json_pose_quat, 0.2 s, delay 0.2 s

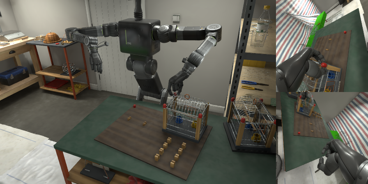R 398 -68 224, 0 0 -100, 61 79 0, 4, tips 17 33 106, 18 61 108, 6 43 74, -10 40 66, -22 39 59. L 361 463 181, 11 6 -99, -70 71 -4, 20, tips 15 -29 124, 24 -64 125, 6 -64 125, -10 -42 58, -22 -41 53. Base. Camera 1352 854 757, -74 -48 -47, -53 85 -4
{"right": {"position": [0.398, -0.068, 0.224], "rotation": [0.001, 0.325, 0.946, 0.002], "gripper": 0.004, "thumb": [0.017, 0.033, 0.106], "index": [0.018, 0.061, 0.108], "middle": [0.006, 0.043, 0.074], "ring": [-0.010, 0.040, 0.066], "little": [-0.022, 0.039, 0.059]}, "left": {"position": [0.361, 0.463, 0.181], "rotation": [0.061, -0.378, 0.924, 0.005], "gripper": 0.020, "thumb": [0.015, -0.029, 0.124], "index": [0.024, -0.064, 0.125], "middle": [0.006, -0.064, 0.125], "ring": [-0.010, -0.042, 0.058], "little": [-0.022, -0.041, 0.053]}, "base": [0.000, 0.000, 0.000]}

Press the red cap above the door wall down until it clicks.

{"right": {"thumb": [0.018, 0.033, 0.106], "little": [-0.022, 0.039, 0.060]}, "left": {"position": [0.361, 0.463, 0.195], "rotation": [0.024, -0.377, 0.926, -0.002], "index": [0.024, -0.065, 0.125], "middle": [0.007, -0.065, 0.125], "ring": [-0.010, -0.041, 0.064], "little": [-0.021, -0.040, 0.058]}}
